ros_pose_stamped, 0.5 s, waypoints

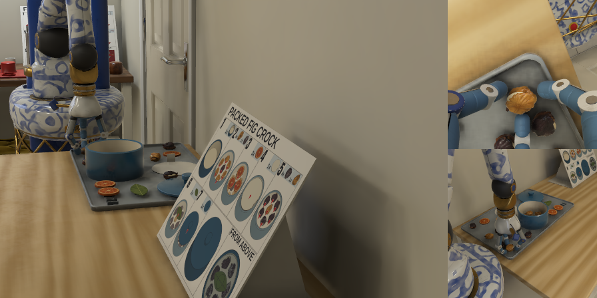R 335 55 823, 0 0 -100, -53 85 0, 38, tips 0 -27 147, 23 14 146, -24 13 146. Base. Camera 2337 -142 1341, -93 27 -25, 28 96 1
pose: {position: {x: 0.3352, y: 0.0549, z: 0.8226}, orientation: {x: 0.273, y: -0.962, z: 0.002, w: 0.003}}
gripper: {position: 0.0381}
thumb: {thumb_x: 0.0000, thumb_y: -0.0271, thumb_z: 0.1466}
index: {index_x: 0.0233, index_y: 0.0136, index_z: 0.1464}
middle: {middle_x: -0.0235, middle_y: 0.0135, middle_z: 0.1465}
base: {forward: 0.0000, left: 0.0000, turn_left: 0.000}

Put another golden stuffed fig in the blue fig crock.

pose: {position: {x: 0.3349, y: 0.0548, z: 0.8230}, orientation: {x: 0.273, y: -0.962, z: 0.002, w: 0.002}}
gripper: {position: 0.0262}
thumb: {thumb_x: 0.0000, thumb_y: -0.0197, thumb_z: 0.1466}
index: {index_x: 0.0178, index_y: 0.0103, index_z: 0.1464}
middle: {middle_x: -0.0180, middle_y: 0.0107, middle_z: 0.1465}
base: {forward: -0.0001, left: -0.0001, turn_left: 0.000}
